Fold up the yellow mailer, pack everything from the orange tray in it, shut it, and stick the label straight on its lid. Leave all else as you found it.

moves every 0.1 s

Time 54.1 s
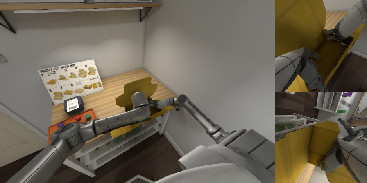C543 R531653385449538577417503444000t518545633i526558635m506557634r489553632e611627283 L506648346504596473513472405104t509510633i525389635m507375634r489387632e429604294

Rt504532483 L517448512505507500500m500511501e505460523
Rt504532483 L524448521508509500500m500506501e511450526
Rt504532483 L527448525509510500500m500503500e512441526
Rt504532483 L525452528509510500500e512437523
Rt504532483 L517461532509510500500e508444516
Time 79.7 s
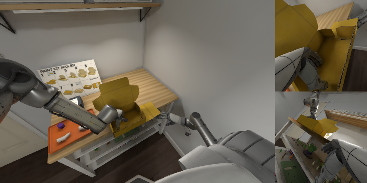C543 R552687359442577526430436531104t509490633i525612635m506613635r489613631e601637259 L470660341499599484489484402061t512489634i525412635m506411635r489409631e409543304

Li500495501
Lm500497501
Li501493501m501496501
Li501492501
Lm501495502
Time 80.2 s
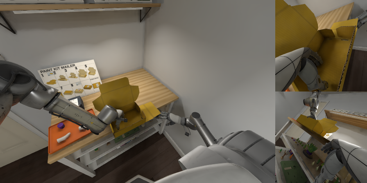C543 R552687359442577527430436531104t509490633i525612635m506613635r489613631e601637259 L470661341499599485488485402061t512489634i525413635m506411635r489409631e408544303

R500500500 Li501491501
R500500501 Li501490501m500494502
hold
Li501489501
Li501488500m501494501
R499493500t501504501i500495501m500498500r500498500 Lm501493501
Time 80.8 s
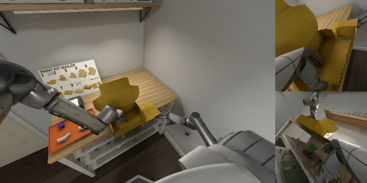C543 R552687359442577527430436531104t509490633i525612635m506613635r489613631e601638260 L470660341499599485489485402061t512489634i524412636m506411635r489409631e408543304

R498472500500500501500t501507501i500492501m500495500r500495500 Li501487500
R496453499m500495500r500495500
R494451499501500502500t501504500i500495500m500495500r500495500e518489492 Li501486500
R493459500502498502500t501503500i500496500m500495500r500495500 Li502486500m501493502
R492466504503490503500t501504500i500496500m500495500r500495500 Li502486500
